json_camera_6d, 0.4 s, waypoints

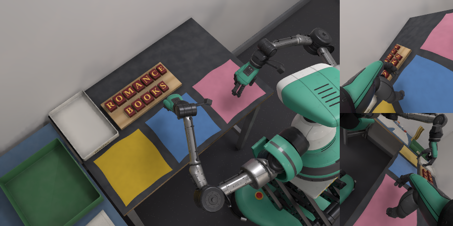R 330 -107 1610, 3 45 89, -77 58 -26, 69, tips 15 4 124, 24 86 126, 6 90 125, -10 40 66, -21 39 60. L 28 -9 1549, -5 47 88, 36 83 -42, 48, tips 15 -16 124, 24 -79 125, 6 -78 125, -10 -40 65, -21 -39 59. Base. Camera 1520, -4 -44 -90
{"right": {"position": [0.330, -0.107, 1.610], "rotation": [0.633, 0.682, -0.365, -0.773, 0.576, -0.264], "gripper": 0.069, "thumb": [0.015, 0.004, 0.124], "index": [0.024, 0.086, 0.126], "middle": [0.006, 0.090, 0.125], "ring": [-0.010, 0.040, 0.066], "little": [-0.021, 0.039, 0.060]}, "left": {"position": [0.028, -0.009, 1.549], "rotation": [0.931, -0.299, 0.209, 0.362, 0.831, -0.422], "gripper": 0.048, "thumb": [0.015, -0.016, 0.124], "index": [0.024, -0.079, 0.125], "middle": [0.006, -0.078, 0.125], "ring": [-0.010, -0.040, 0.065], "little": [-0.021, -0.039, 0.059]}, "base": [0.000, 0.000, 0.000]}

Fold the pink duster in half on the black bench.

{"right": {"position": [0.331, -0.098, 1.620], "rotation": [0.633, 0.682, -0.365, -0.773, 0.578, -0.260], "gripper": 0.055, "thumb": [0.015, 0.010, 0.124], "index": [0.024, 0.079, 0.126], "middle": [0.007, 0.082, 0.125], "ring": [-0.011, 0.040, 0.067], "little": [-0.021, 0.038, 0.060]}, "left": {"position": [0.063, -0.046, 1.573], "rotation": [0.991, -0.104, 0.087, 0.132, 0.883, -0.450], "gripper": 0.049, "thumb": [0.015, -0.015, 0.124], "index": [0.024, -0.079, 0.126], "middle": [0.006, -0.079, 0.125], "ring": [-0.009, -0.040, 0.066], "little": [-0.021, -0.039, 0.060]}, "base": [0.000, 0.000, 0.000]}
